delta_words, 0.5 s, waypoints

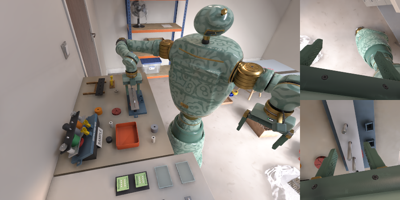R -99 541 738, 0 100 -2, 98 1 20, 56. L 408 440 334, 0 100 0, -73 0 69, 110. Base. Camera 1528, 1 63 77, 100 -2 0

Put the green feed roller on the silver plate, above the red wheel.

R left 1 up 70 near 1 tipaway 0 L up 5 away 1 B500500500
